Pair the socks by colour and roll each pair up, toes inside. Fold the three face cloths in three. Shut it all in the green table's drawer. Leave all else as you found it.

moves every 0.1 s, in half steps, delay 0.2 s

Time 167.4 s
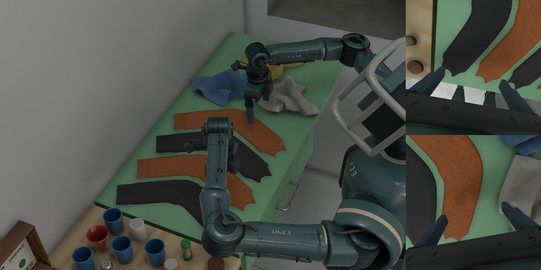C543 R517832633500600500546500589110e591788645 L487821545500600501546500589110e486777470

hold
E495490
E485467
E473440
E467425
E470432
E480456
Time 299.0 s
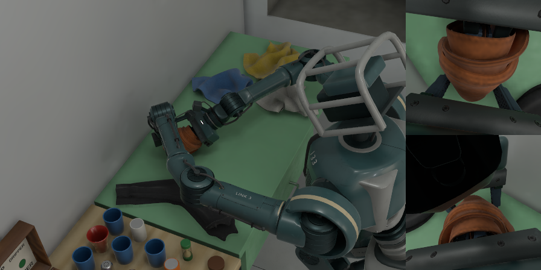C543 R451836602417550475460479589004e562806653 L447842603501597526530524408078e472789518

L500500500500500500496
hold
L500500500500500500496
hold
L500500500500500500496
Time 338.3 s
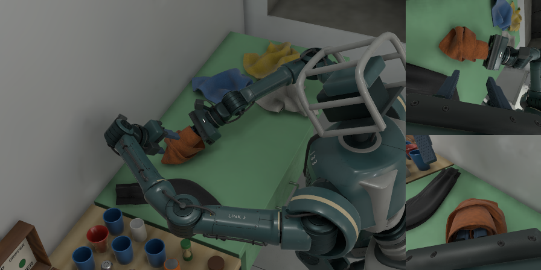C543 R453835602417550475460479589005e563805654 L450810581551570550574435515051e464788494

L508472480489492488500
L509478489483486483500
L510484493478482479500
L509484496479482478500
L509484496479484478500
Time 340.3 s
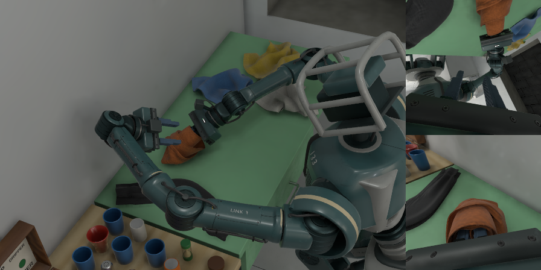C543 R453835602417550475460479589005e563805654 L458792571572556540492449586040e465779492

L504496499479482478500e496516501
L502496499479482478500
L502494499479484478500
L503496500479484481500e497512500
L503498500480484482500
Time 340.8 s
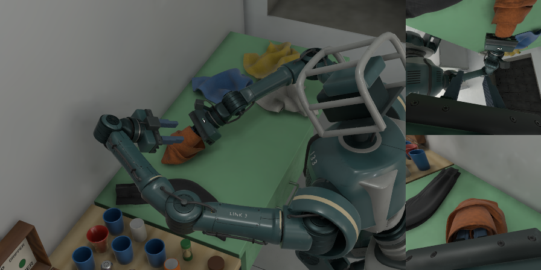C543 R453835602417551475460479589005e563805654 L459790570576549542468471590040e464782492

L500498500483486483500
L500498500487488485500e497514500
L501498502489490488500
L500498500490492490500
L500498500493494493500
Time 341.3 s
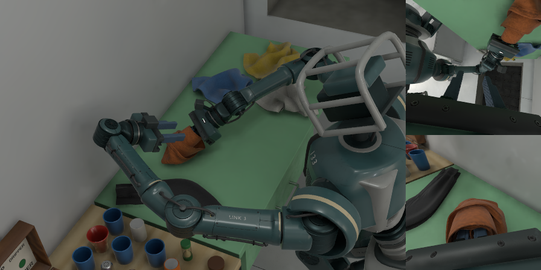C543 R453835602417551475460479589005e563805654 L459789570578544545454493588040e464785491

L501500502497496495500
L501500502498498497500
hold
hold
R506488501498498504500
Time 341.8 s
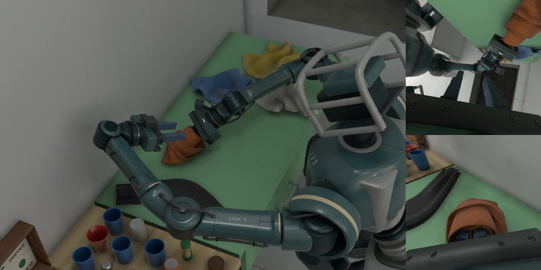C543 R453835602417550475460479589005e563805654 L459789571578542546450500586040e464786491

R511472502497498507500
R518458504499498508500
R521450505497498510500
R522446504495498511500e529478514
R522446504495496511500
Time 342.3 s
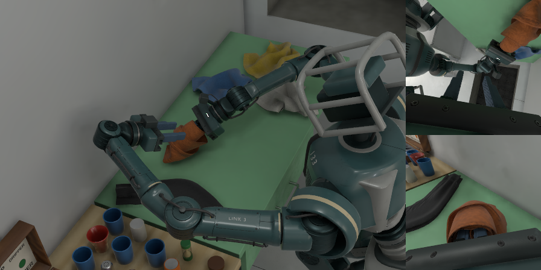C543 R456828603415546473460478589005e566804655 L459789571578542546450500586040e464786491

R517456503497496510500
R512468504497498507500
R507482503
R503494500
hold
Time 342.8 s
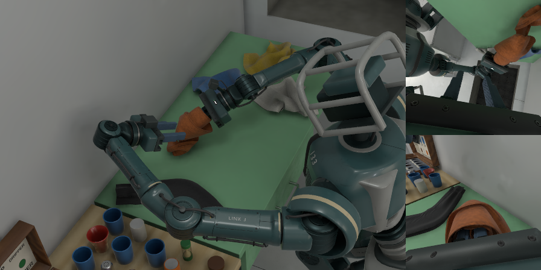C543 R460816604412538470460477589005e573799658 L459789571578542546450500586040e464786491

hold
hold
hold
hold
R502498499498500501500
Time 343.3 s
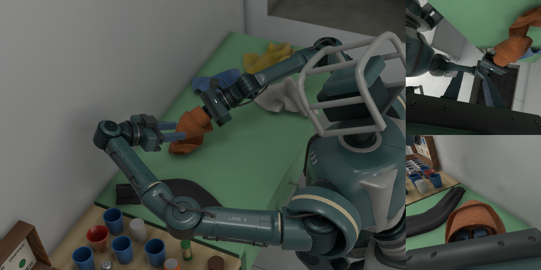C543 R461816604413538470460477589005e574799658 L459789571578542546450500586040e464786491

R512482496485500503500
R534458493465500505500e539490509
R555432488443500506500e562478515
R573412485429496507500e578480513
R580404485423492506500e583478510
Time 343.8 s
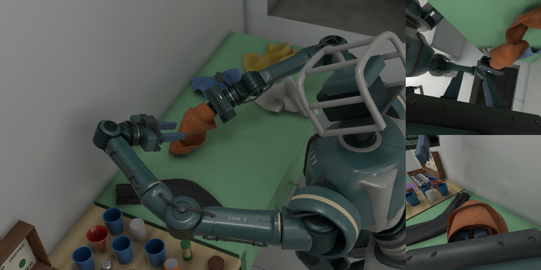C543 R466810603411529464460493591005e578798659 L459789571578542546450500586040e464785491

R578408486429492507500e580484505
R566428490442492505500
R544456493462492502500
R518480497
hold
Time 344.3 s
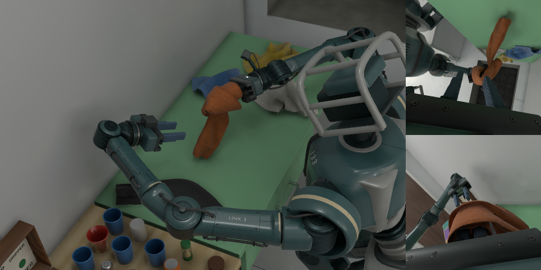C543 R485788599414497450454545576005e599794661 L459789571578542546450500586040e464785491

R499500498500500500500
hold
hold
hold
hold
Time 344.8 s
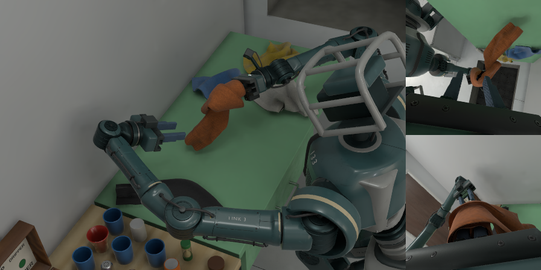C543 R487786599414495449453548574005e601793661 L459789571578542546450500586040e464786491

hold
hold
hold
hold
hold
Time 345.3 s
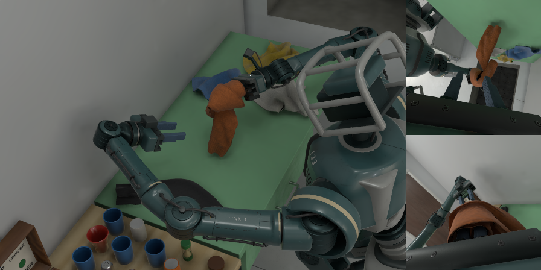C543 R487786599414495449453548574005e601793661 L459789571578542546450500586040e464786491

hold
hold
hold
hold
hold
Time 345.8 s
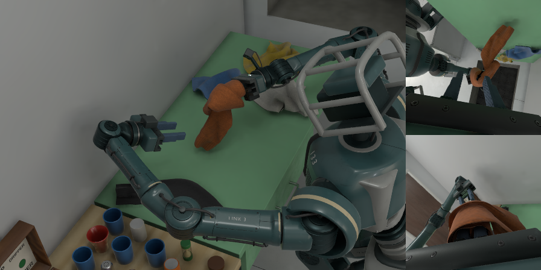C543 R487786599414495449453547574005e601793661 L459789571578542546450500586040e464786491

hold
hold
hold
hold
hold
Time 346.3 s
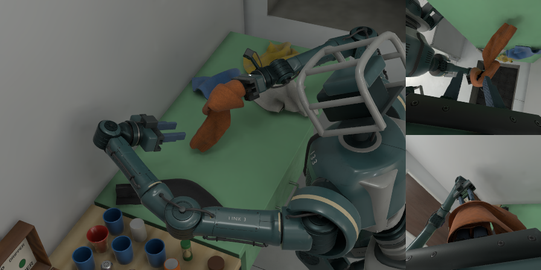C543 R487786599414495449453548574005e601793661 L459789571578542546450500586040e464786491

hold
hold
hold
hold
hold
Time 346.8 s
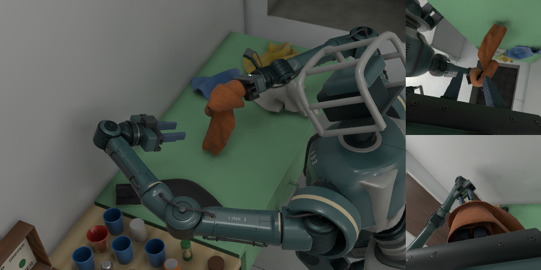C543 R487786599414495449453548574005e601793661 L459789571578542546450500586040e464786491

hold
hold
hold
hold
hold
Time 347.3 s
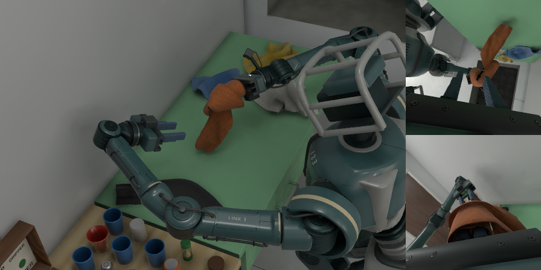C543 R487786599414495449453548574005e601793661 L459789571578542546450500586040e464786491

hold
hold
hold
hold
hold
